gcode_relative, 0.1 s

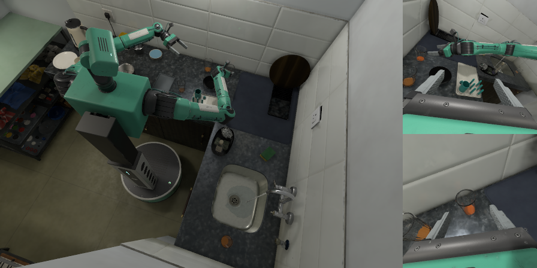R 741 -510 973, 76 -31 -57, -37 -93 0, 86. L 649 -172 1174, -32 -88 -35, -93 22 30, 110. Base. Camera -429 -515 2223, 42 6 -91, 22 -97 4

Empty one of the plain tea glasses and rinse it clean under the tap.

T1 G91 G1 X0.7 Y-0.5 Z-2.4
